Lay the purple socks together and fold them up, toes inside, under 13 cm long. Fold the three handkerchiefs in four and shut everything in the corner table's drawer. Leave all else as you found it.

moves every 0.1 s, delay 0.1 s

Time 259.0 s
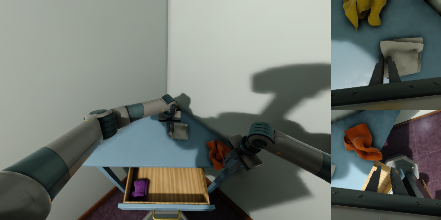C548 R573669315492600497531500405028e647606267 L510699386509600503599491492012e440607333 E500549

L504500499
L504502498
L504501498
L504501498
hold
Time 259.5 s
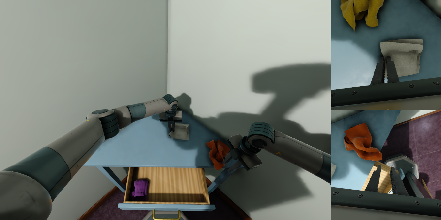C548 R573669315492600497531500405028e647606267 L512698386509600503599491492007e442607333 E500549

hold
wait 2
L499499498500500498500
L499496498500500497500
L498491498499500494500
L499486497499500492500
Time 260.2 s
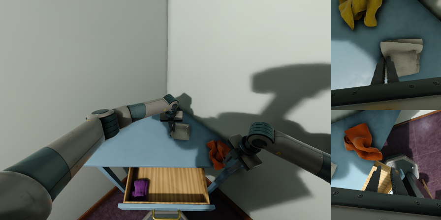C548 R573669315492600497531500405028e647606266 L513698385511599503599489492005e440607332 E500549

L498482497499500490495
L499479495499500489500
L500477494499500489500
L502475492499499489500
L505472489499499489500
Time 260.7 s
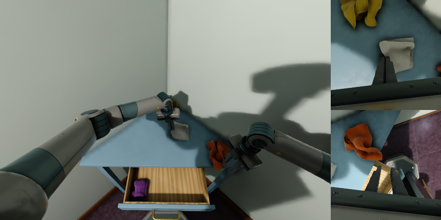C548 R573669315492600497531500405028e647606266 L513691384523597501597477492002e430607332 E500549

L508470487499499489500
L509469485498500489500
L509471485498500490500
L508476487498500492500
L506482490499499494500
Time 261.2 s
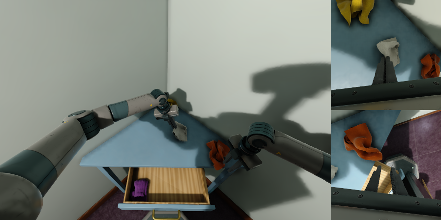C548 R573669315492600497531500405028e647606266 L516680379537593500593463493002e421607331 E500549

L504488494499500496500
L502493496
hold
hold
hold
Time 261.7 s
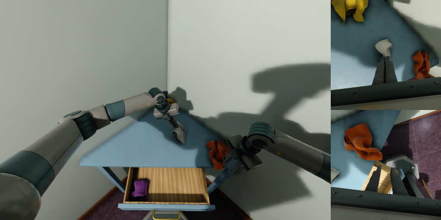C548 R573669315492600497531500405028e647606266 L517676377541591499591459494002e420607331 E500549

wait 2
L501495495500499499500
L504490490
L508483482499498499500
L512478474499498499500e498502499
L514477469499498499500
L514480465
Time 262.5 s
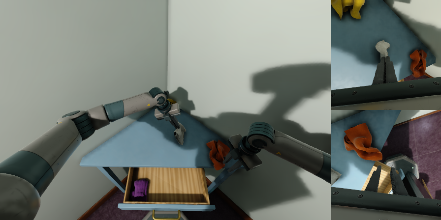C548 R573669315492600497531500405028e647606266 L520672372541591499591459496002e418607330 E500549

L513487463499499499500
L512493460
L512497456
L511499451
L511499447
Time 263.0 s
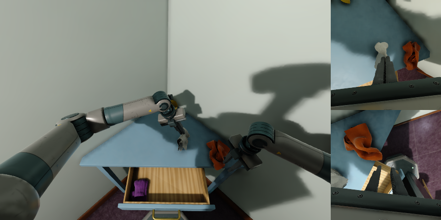C548 R573669315492600497531500405028e647606267 L525668357542591499591458498002e417610328 E500549

L510499444
L510500441
L510500440e504519487
L510500440e507520486
L510500441
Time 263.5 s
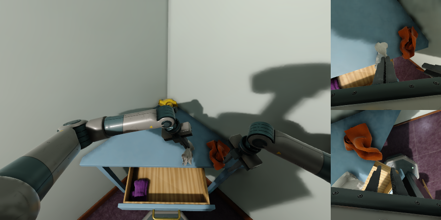C548 R573669315492600497531500405028e647606267 L529668336542591499591458498002e418617324 E500549

L510500444
L509500447
L508501452
L508500458
L508500466
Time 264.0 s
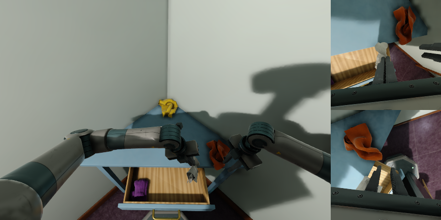C548 R573669315492600497531500405028e647606267 L533668315542591499591458498002e422623319 E500549

L508502473
L507508481
L507517486
L507529490
L506539492
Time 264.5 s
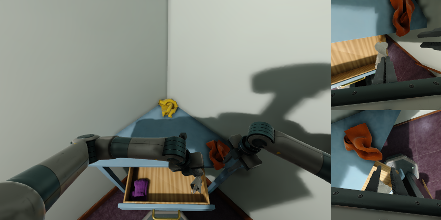C548 R573669315492600497531500405028e647606267 L536672306542591499591458498002e425627316 E500549

L506546493e501520479
L505548494
L504542495
L502533496
L501520498
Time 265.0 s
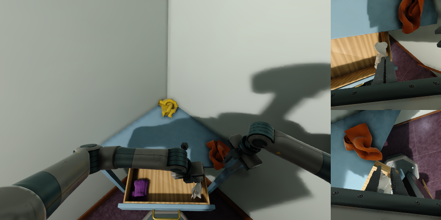C548 R573669315492600497531500405028e647606267 L539689304542591498591458498002e426634309 E500549

hold
hold
hold
hold
hold
L499504499500500496500
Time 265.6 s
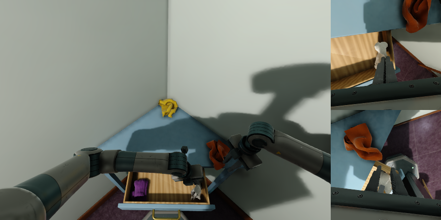C548 R573669315492600497531500405028e647606267 L539692304542591499591458498002e426635308 E500549

L499509499500500493500
L497515499500500489500
L496517499500500487500
L494517499500500487500
L491515499500500488500
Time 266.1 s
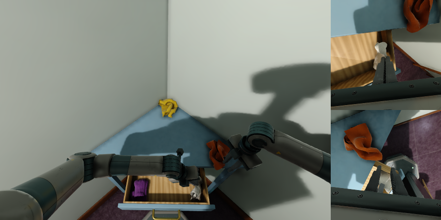C548 R573669315492600497531500405028e647606267 L538698304553585498585447498002e418637303 E500549

L487513499500500489500
L484512499500500490500
L481512500500500492500
L480512500500500494500
L481513500
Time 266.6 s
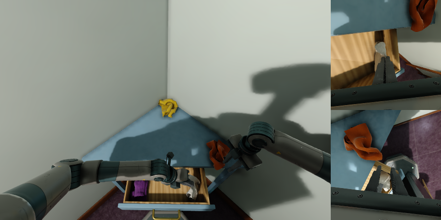C548 R573669315492600497531500405028e647606267 L533703304563578498578437498002e407638297 E500549

L483515499
L484517499
L485519499
L485519499
L485519499
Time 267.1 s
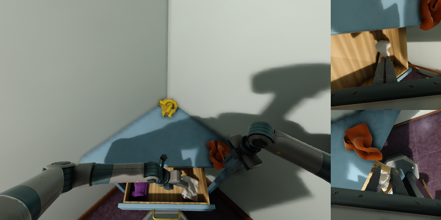C548 R573669315492600497531500405028e647606267 L527710304564577498577436498002e402637295 E500549

L484520500500500502500
L484520500500500504500
L484521500501500507500
L485521499501500509500
L487518499501500510500
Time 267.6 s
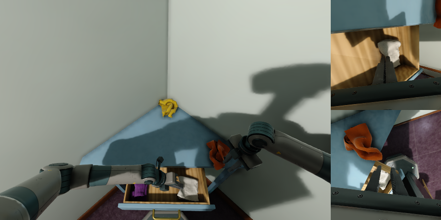C548 R573669315492600497531500405028e647606267 L521718305560580498580440497002e401637294 E500549

L490513499500500509500
L493508500
hold
hold
hold
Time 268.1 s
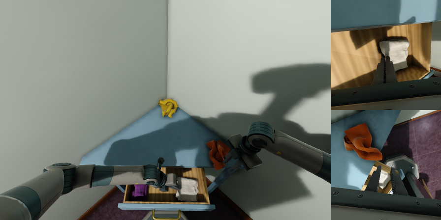C548 R573669315492600497531500405028e647606267 L518722305553585498585447497002e403638294 E500549

hold
hold
hold
L500500499
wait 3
L499499499500500501510
L499498499500500503524
L498497500500500505500
L497497500501500507500
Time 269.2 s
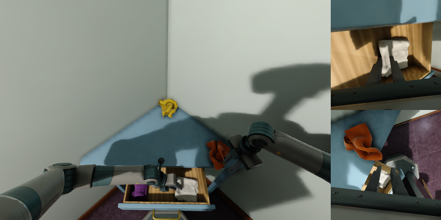C548 R573669315492600497531500405028e647606267 L518722305552586498586448497026e404638295 E500549

L494497500501500508500
L490498500501500508500
L485498500500500509500
L481498499500500509500
L481497499500500509500
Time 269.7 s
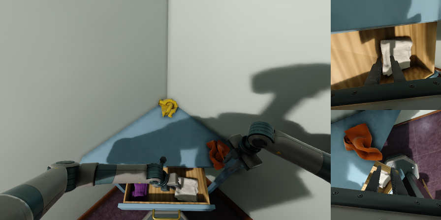C548 R573669315492600497531500405028e647606267 L515721305542591499590458497026e405637297 E500549

L482496499500500508503
L486490500500500508500
L489483500500500507500
L493472500500500507500
L494463500500500506500
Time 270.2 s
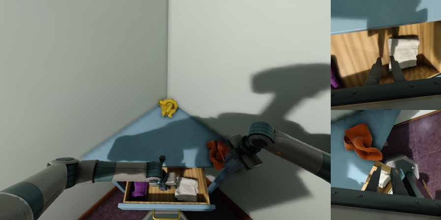C548 R573669315492600497531500405028e647606267 L509718305532595499595468497029e405635300 E500549

L496456500500500506500
L496455501500500505500
L497461500500500504500
L497469500500500503500
L498481500
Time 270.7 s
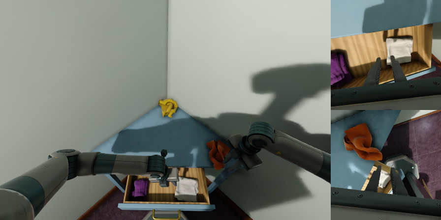C548 R573669315492600497531500405028e647606267 L508702305526597499597474497029e406631306 E500549

hold
hold
hold
hold
R499500503500498499503
R500500507501497498506
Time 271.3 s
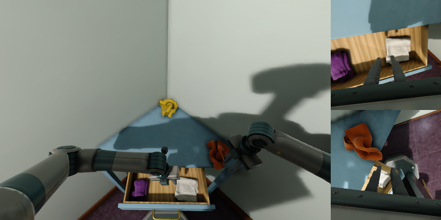C548 R573669315492600497531500405028e647606267 L508699306525597499597475497029e407630307 E500549

R500502516501495496500
R501503523502493495505 L499499499
R501505532503491493500
R502506538504489492505
R502506544505487491500
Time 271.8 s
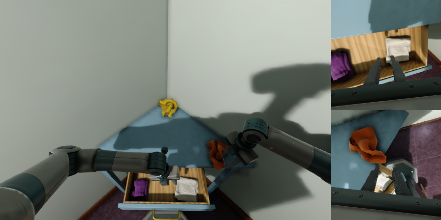C548 R574671323497600499539500408044e642609274 L508699306525597499597475497029e407630307 E500549

R503507547505486490506
R503507550506486490500
R503507550506486490505
R503507549507486491500e480505526
R503506546507486492503e482504522
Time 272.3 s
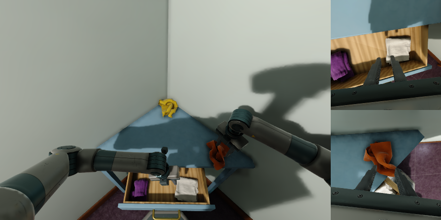C548 R575674343511599507557500418055e635611286 L508699305525597499597475497029e407630307 E500549

R502505541506488493500
R502504535506489494500
R501503527505492495500
R501502519504494496500
R500501510
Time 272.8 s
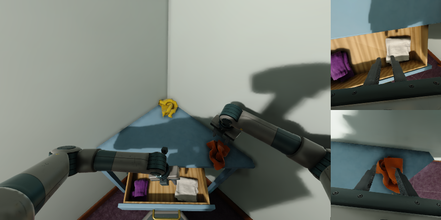C548 R576676356517597515567500426058e630612292 L508699305525597499597475497029e407630307 E500549

hold
R499499501
hold
hold
R499499500498499499500
R500500500496497497496
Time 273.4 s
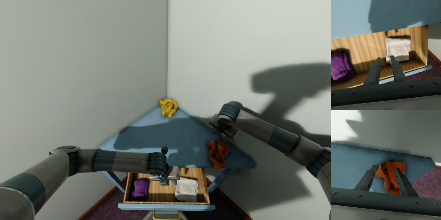C548 R577677358518597516569500427058e630612293 L508699305525597499597475497029e407630307 E500549

R501502502491495494500
R502504502488493490495e481494529
R502505503485492488500e476488538
R502505504484491486496e473483543
R503505504483491485500e470481544
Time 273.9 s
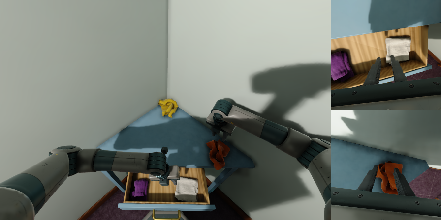C548 R577679360528596503574480435045e623609303 L508699305525597499597475497029e407630307 E500549

R504506504483491484495e466482543
R504506504483491483500e463483541
R504507504484492483497e461484539
R504507504486492484500e461485536
R504508504488493485500e463487531
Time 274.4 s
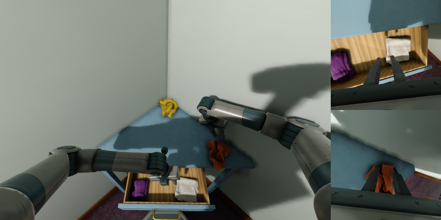C548 R579682361549586487573451452037e610602318 L508699305525597499597475497029e407630307 E500549

R504509503491494488500e469491523
R504510501494496491500e475494517 L500499499
R504512500e483497510
R504513499e489499506
R503515498e492502503
